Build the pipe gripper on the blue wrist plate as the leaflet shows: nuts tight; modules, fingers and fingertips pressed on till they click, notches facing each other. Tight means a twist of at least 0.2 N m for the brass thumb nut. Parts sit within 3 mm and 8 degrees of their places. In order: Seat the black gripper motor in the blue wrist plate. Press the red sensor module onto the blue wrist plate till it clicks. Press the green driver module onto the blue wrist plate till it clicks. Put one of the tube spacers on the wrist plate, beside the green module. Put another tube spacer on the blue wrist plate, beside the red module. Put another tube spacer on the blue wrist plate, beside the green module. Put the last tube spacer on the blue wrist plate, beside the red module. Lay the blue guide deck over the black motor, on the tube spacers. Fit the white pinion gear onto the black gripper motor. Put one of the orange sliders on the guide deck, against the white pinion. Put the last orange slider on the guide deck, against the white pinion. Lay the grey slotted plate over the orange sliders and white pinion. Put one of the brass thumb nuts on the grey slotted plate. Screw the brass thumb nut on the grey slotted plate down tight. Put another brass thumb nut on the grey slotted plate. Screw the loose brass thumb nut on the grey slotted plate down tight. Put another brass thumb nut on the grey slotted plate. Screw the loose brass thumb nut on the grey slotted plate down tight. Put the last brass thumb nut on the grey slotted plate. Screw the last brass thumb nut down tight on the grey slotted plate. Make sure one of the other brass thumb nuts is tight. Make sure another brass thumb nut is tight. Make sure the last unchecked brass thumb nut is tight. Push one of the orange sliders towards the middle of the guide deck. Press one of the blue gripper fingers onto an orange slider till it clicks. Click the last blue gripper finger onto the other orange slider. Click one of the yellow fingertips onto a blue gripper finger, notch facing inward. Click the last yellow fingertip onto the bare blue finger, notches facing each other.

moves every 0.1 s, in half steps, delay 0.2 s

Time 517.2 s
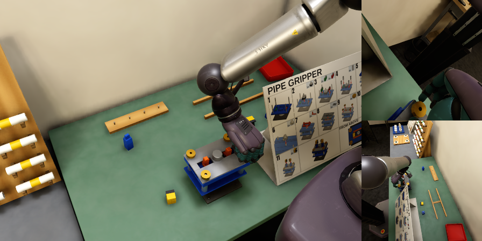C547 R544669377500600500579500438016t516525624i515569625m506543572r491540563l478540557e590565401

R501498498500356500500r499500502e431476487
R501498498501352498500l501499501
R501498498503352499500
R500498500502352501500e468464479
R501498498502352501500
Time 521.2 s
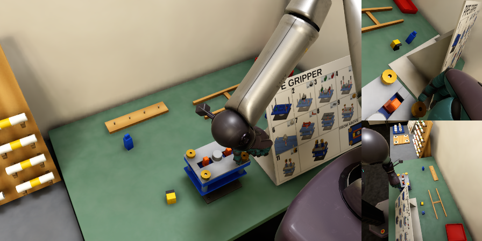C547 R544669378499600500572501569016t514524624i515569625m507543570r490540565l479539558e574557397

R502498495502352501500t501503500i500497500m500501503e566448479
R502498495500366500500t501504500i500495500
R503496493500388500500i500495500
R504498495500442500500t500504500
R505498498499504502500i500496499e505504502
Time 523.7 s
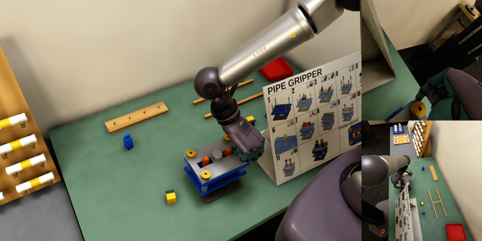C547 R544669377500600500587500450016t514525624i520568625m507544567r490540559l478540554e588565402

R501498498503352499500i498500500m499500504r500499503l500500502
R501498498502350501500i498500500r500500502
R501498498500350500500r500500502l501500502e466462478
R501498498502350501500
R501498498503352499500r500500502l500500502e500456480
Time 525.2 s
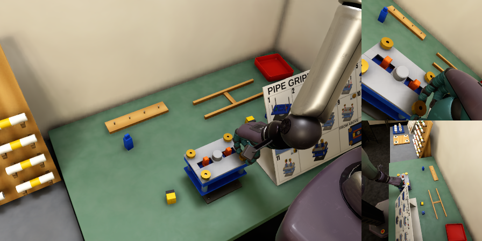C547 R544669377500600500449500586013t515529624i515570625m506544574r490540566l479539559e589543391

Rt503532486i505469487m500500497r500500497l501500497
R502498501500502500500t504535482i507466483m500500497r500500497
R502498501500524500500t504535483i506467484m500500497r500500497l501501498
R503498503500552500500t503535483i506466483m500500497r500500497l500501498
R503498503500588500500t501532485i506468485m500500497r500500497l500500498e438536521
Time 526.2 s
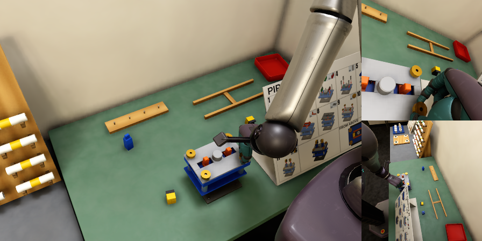C547 R543669378499600500510500600007t517531624i516562624m506544564r491540558l479541553e579549394

R507498494499652497500i502485495r500502499l500501499
R507500494499652497500t500519494i502486496e516548523
R505500494498652499500t500518494i502486495e534544522
R505500494498652499500t500519494r500501499e549544522
R505500494498652499500i502485495
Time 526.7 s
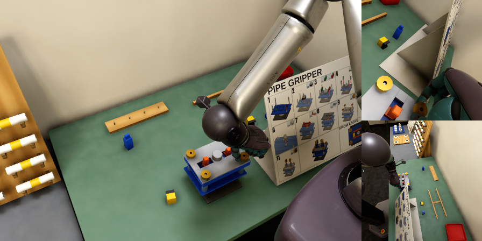C547 R544669378499600501590500544008t516531624i516563625m506545563r490542556l478542551e574559398

R503500493496650500500t500518494i501486495
R501500494497638501500t500508498i500494498
R501500494497616501500t500499500i500501500r500499500
R499498493498560499500t500497500i501503500
R498498495498498499500
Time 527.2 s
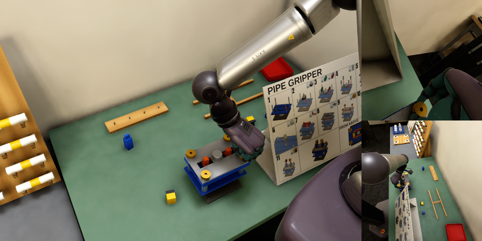C547 R544669378500600501586501450009t516530624i516564625m506545563r490543556l478542551e586565402

R498500495498434499500i500502500e458502501
R499500497500392500500
R501498498500368500500i500499500
R501498498502356501500i500499500
R501498498500352500500e439470484
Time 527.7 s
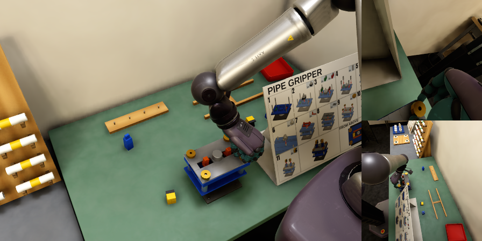C547 R544670377500600500594500466014t516527624i517567625m506545563r490542556l478542551e586566402

R501498498501350498500
R501498498503350499500e470464484
R501498498503350499500
R501498498502352501500t500499500r500500501l500500501
R501498498500352500500e522450479
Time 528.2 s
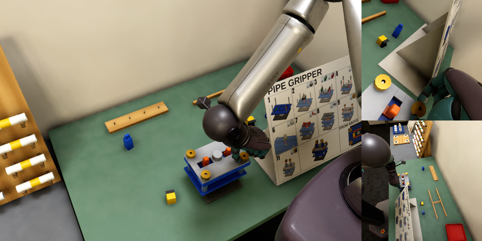C547 R544670378500600500579500562013t516527624i517566625m506545563r490542556l478542551e574559399

R502498496500352500500t499498500
R502498495500352500500t498499500i498500501m500499509r500499507l501497506e569444478
R503498493502364501500i498499501m500499511r500498509l501497508
R503498493502386501500i499498500
R504498495500442500500t501512498i502489497m500500503l500500502e548476486
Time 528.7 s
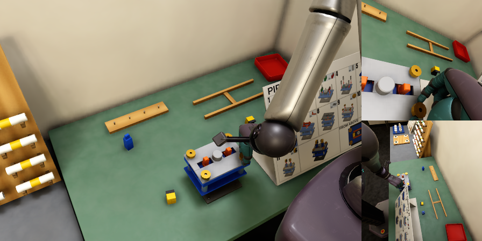C547 R544670378500600500490500599014t515525624i516566625m506544568r490541561l479540555e579549395

R505498498500504500500t503528491i504475490m500500498r500501498l500501498
R503500499499566502500t505538483i507464482m500500497r500500497l501500497
R503500499499610502500t504534485i507466483m500500497r500500497l501500497e433548523
R503498499500634500500t503532486i506468485m500500497r500500497l501501498
R503498499500646500500t503528489i505473488m500500497r500500497l500500498e438558521
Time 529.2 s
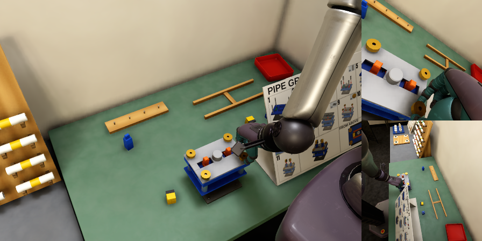C547 R544670378500600500474500597008t515530624i515562625m506544571r491540563l479539557e585546393

R502498496501650498500t503526490i504476490m500500497r500500497l500500498
R502500496499650497500t503522493i503480493m500500497r500500497l500500498e479556523
R502500496499650497500t504518494i501484494m500500497l500501498
R502500496498652499500t505515495i500486495m500500497r499501498l500501498
R502500496498652499500t505513496i500488496e533540519
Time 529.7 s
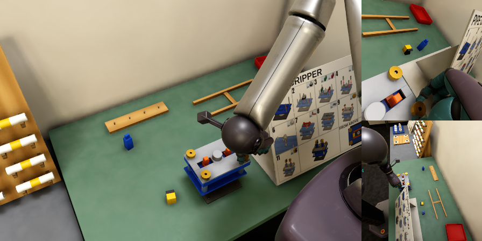C547 R544669378499600500565500576008t513530624i518562625m506544566r491540559l479540553e574556397

R501500498498652499500i501487496m500501498l500501499
R501498498498650499500t502516496i502485495r500501499l500501499e564538518
R501498498500650500500t501514496i502486495
R501500498500636500500t500506499i501494499
R500500500500614500500t500499500i500501500m500499501r500499501l500499501
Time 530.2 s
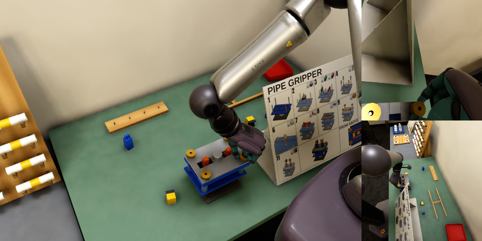C547 R544670377500600500599500484009t516529624i516563625m506545563r490541557l478542551e580564401

R500500500499558502500t500498500i500503500
R500500500499494502500t501497500i500504500
R501500498499432502500e461498500
R501498498500390500500
R501498498500366500500
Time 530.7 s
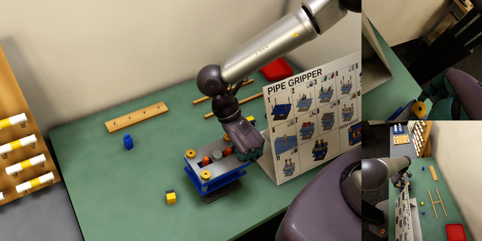C547 R544670377500600500579500439014t516526624i516567625m506544564r490540557l478541552e590566402

R501498498501356498500e429476488
R499498497501352498500t499499500m500500503r500500502l501500502
R501498498503350499500
R501498498503350499500e466462483
R501498498502350501500t499500500m500500501r500500501l500499501
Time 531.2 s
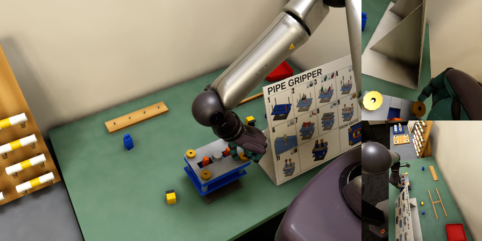C547 R544670377500600500597501525015t517525624i516567625m506544565r490540559l478541553e578563400

R501498498500350500500i499501500m500500502r500500502
R501498498500350500500l500499501e522450479
R502498496500350500500
R502498495502352501500t499503500i500497500m500500506r500500505l501500505
R501498492502364501500t499504500i500499500e577448475
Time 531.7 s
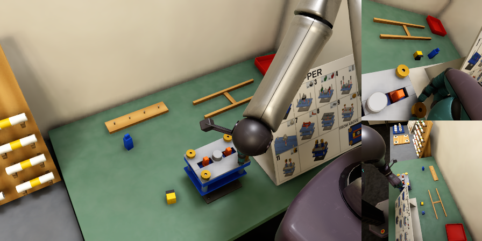C547 R544670378500600500530500596016t516525624i515569625m506544568r490540561l478539555e575554396

R498498490502386501500t501512497i503484496m500500503r500500503l500500502e578456478
R491498491499438502500t502526491i505469490m500500498r500501498l500500498e543478486
R485496489499500502500t504537483i509455480m500500497r500500497e495502502
R480496487498560504500i509456479m500500497r500500497l501500497e449530517
R479498484498604504500t506522489i507464482m500500497r500500497e426548524
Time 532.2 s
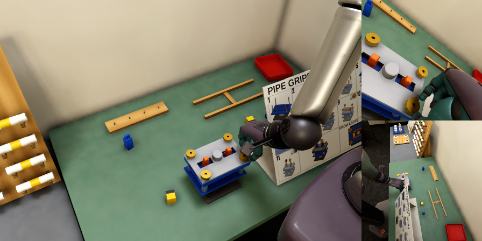C547 R547670379501600501459500591004t514537621i514569626m507543571r490541564l479539558e588545392

R490500483497632503500t506508497i504478489m500500497r500500497l501501498e425558526
R500500480497644501500t506498503i503486495m500500497r500500497l500501498e437560524
R505498480498648499500t505490506i500494499m500500497r500500497l500500498e454560523
R505500480496650498500t503482508i497502501m500500497l500500498e473558521
R503500479496652498500t502478509i495505502m500500497r500501497l500501498e493554521
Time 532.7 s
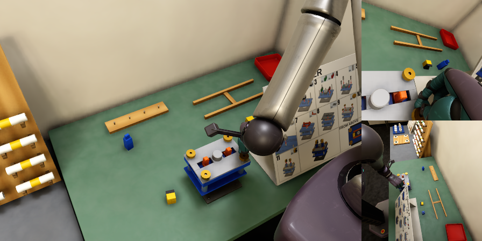C547 R543670380499600501530500595000t513557615i521553622m507544567r490540560l479540554e577552396

R501500478496652500500t503481509i497501501m500500497r499501499e511550520
R499500478496652500500t503473510i499507502m500499505r500500505l500499505e526546520
R494500480497652501500t504468511i498506501r500499507e538546519
R488500484497640501500t505462511
R485500489497598501500t507457511l500500502
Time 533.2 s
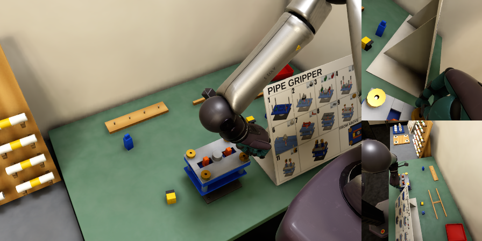C547 R546669379500600501597500525000t511556615i518557624m507544567r490540561l479540555e578561400

Rt508452511m500500502r500500502l500500502
Rt509449510i499501500m500500502
Rt504447508m500500502r500500502
R497502503500496500500t504447508m500500502 B500500500
Rt502448508m500500502
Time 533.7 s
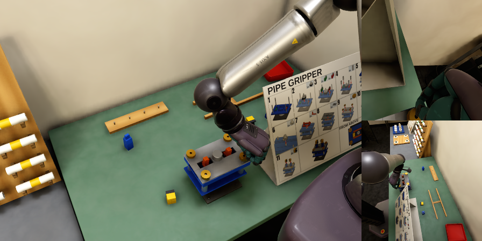C547 R547669376501600500597499474000t519551617i516563625m507544572r490540565l478539559e584565401

R495508502t499450507
Rt498453505
Rt497455505
Rt495456504
Rt489491500
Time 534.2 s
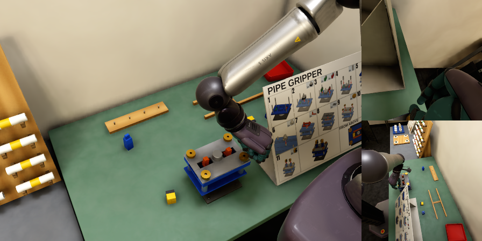C547 R548668378501600501597499477004t528534623i516563625m507544574r490540566l478539559e585564401

Rt495508499i500507500
Rt495515499
Rt498515499
Rt499512499i499502500
hold
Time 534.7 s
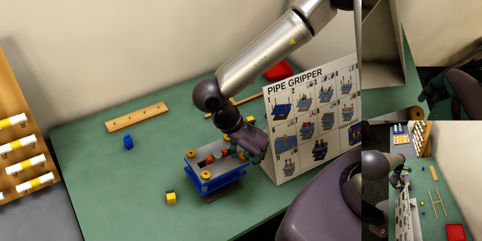C547 R546669377501600500597499477027t515514625i516569625m507544574r490540566l478539559e584565401

Rt500506500
Rt500506500
Rt500507499
hold
Rt501508499
Rt501508499
Rt501509499
hold
Rt500510498
hold
R503496497t501510498
R503488499t501511498
R501478498499502502500
R501472498
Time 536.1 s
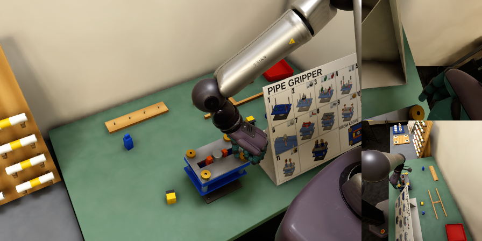C547 R546669377501600500597499476020t515522625i515570625m507544574r490540566l478539559e584565401

R503470497t500511498
R504480500500500500500
Rt500498500
Rt500492501
R501498498
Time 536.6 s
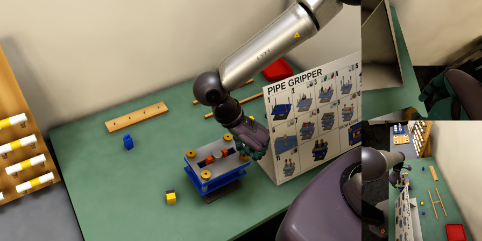C547 R546665377500600499597500476009t515533623i515570625m507544574r490540566l478539559e586562400

Rt500495501
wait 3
R498500499
R493500501
R488500501501500503500
R489504500
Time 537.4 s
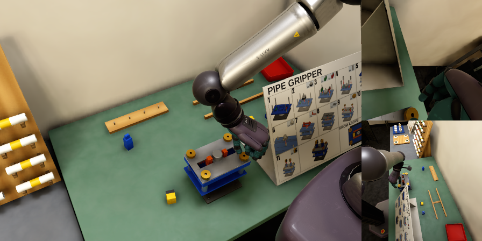C547 R546665377500600499597500476018t515524624i515570625m507544574r490540566l478539559e586561400

R494508499
R496512498
R500514500
R501514498
R501514498
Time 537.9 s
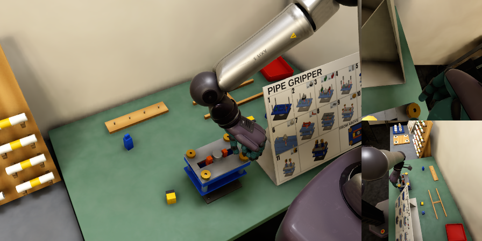C547 R544666377499600500597501476018t515524624i515570625m507544574r490540566l478539559e584562401

R501514498
R503514499
R503510499
R503506499
hold
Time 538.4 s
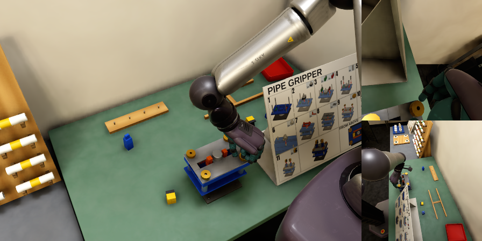C547 R544669377499600500597501476018t515524624i515570625m507544574r490540566l478539559e583564401

hold
hold
R501500498501474498500t500501500i500499500
R501500498501446498500e473494497
R501498498501410498500
R501498498500386500500
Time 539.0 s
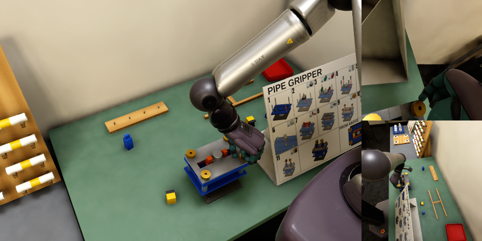C547 R544670377499600500597501478017t515524624i515570625m507544574r490540566l478539559e583565401

R501498498502370501500t499499500e462472487
R501498498502364501500
R501498498502362501500
R501498498502362501500e494458480
R500498496500362500500
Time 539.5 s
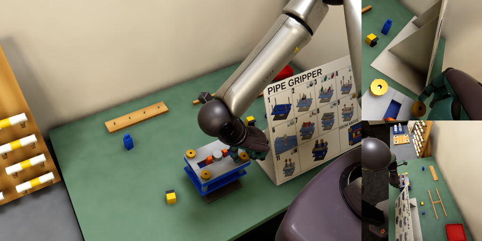C547 R544670377500600500591501541017t515525624i515569625m507544574r490540566l478539559e575561399

R502498496500360500500e531454481
R502498496502360501500
R502498496502362501500e569448478
R501498494502378501500
R495498491500396500500
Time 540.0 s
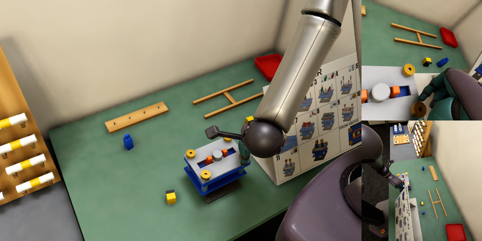C547 R544670378500600500511500599018t515524624i514572626m507544574r490540566l478539559e578551395

R489498491499428502500i502493499
Ri502492499
Ri502491499
R476498485i503490498
Ri503490498
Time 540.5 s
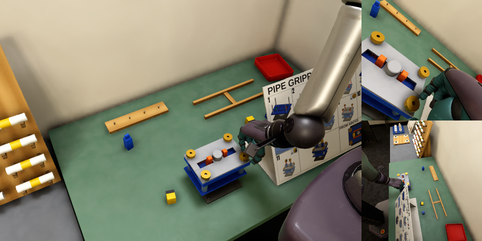C547 R548670379502600501452500588020t515524624i514574626m507544574r490540566l478539559e590543391

Ri503489498
Ri503490498
Ri503489498
hold
Ri504488498
Ri504487497
Ri504486497
hold
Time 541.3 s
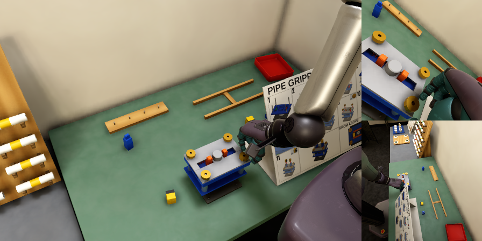C547 R547670380502600501451500587019t515524624i514573626m507544574r490540566l478539559e589543391

Ri504485497
hold
R477496483498492505500i504484497
R487490490498496504500
R497482497499500502500i505484496e521478483
R501472498i505483496
R502468496i504486497
R508476501i500499500
Ri498505501
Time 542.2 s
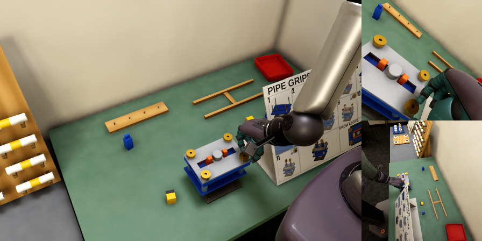C547 R546667379502600501451500587013t515524624i518561623m507544574r490540566l478539559e590540389

Ri497510502
R500498500i497508501
Ri498505501
hold
hold
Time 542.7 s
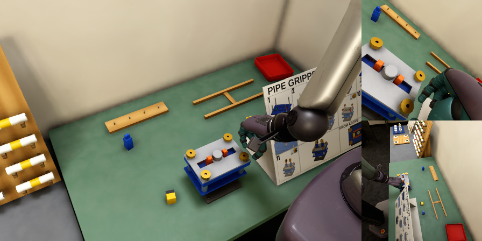C547 R547665379502600501451500587017t515524624i515568625m507544574r490540566l478539559e592536386

R497498497
R492498494
R488498492499500502500
R489498491
R489498491
R489498491499500502500
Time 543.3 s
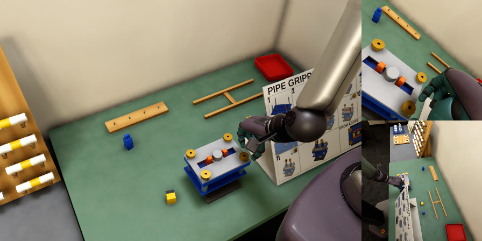C547 R546665379501600501451500587017t515524624i515569625m507544574r490540566l478539559e591536386

R491502491
R495506496
R499512497
R501514498
R501516498
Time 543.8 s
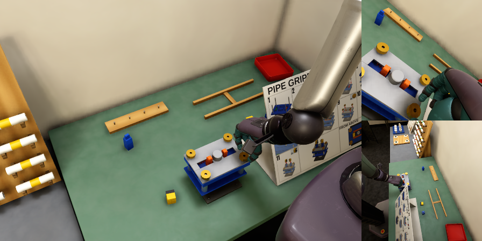C547 R544665378500600500451500587017t515524624i515569625m507544574r490540566l478539559e589537387

R501514498
R501514498
R502514496
hold
hold
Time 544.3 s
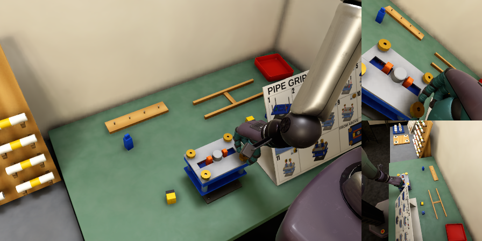C547 R544669377500600500451500587017t515524624i515569625m507544574r490540566l478539559e588542390

hold
hold
hold
R502500501
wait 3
Ri500501500
hold
R501500498500508500500
R501500498500520500500t500501500i500500501
R501500498500522500500t500505500i500496500e487514510
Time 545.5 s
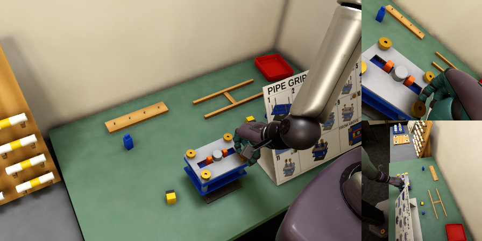C547 R544670378500600500451500587017t515524624i515569625m507544574r490540566l478539559e588543391

R501500498500516500500i500495500
Rt500504500i500494499
Rt500501500i500494500
Ri500499500
Rt501510497i501490497m500500499r500500498l501500499
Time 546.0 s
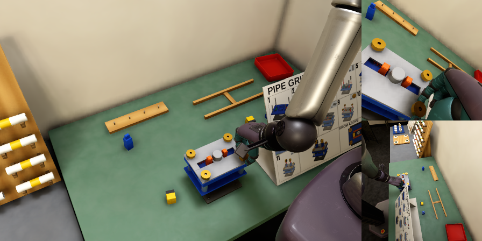C547 R544670378500600500461500592011t515528624i515565625m507544574r490540566l478539559e587545392

Rt502520494i503482493m500500497r500500497l501500497
Rt503525491i505476490r500500497
R502498496500512500500i504477491m500500497r500500497l500500497
R502498496499528502500m500500497r500500497
R499498497500548500500i500477490m500500497r500500497l500501498
R501498498500566500500m500500497r500500497l501501498
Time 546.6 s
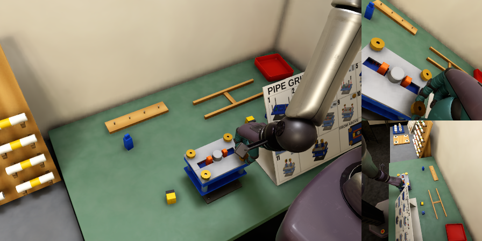C547 R544670378500600500462500592008t514530624i519562625m507544571r490540563l479539556e586545393

R503498499500580500500e452534514
R501500498500588500500t504524491i504477491m500500497r500501497l500501498
R501500498500590500500
R502498496500590500500m500500497l500501498e469536515
R502498496500590500500r499501499l500501499
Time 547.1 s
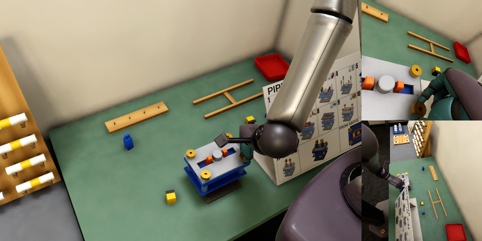C547 R544670378499600500504500600008t514530624i515562625m507544566r491540559l479541553e578550395

R501498498498590499500
R501500498498584499500m500501499r499501499
R501500498498574499500e499526508
R502500496500554500500
Rr500502499
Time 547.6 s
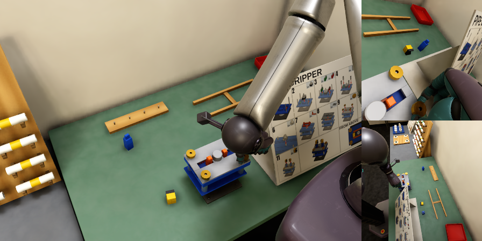C547 R544670378499600500561500579008t514530624i515563625m507544563r490541557l478542551e574557397

R501498498
hold
hold
R501498498500502500500
R501498498498514499500
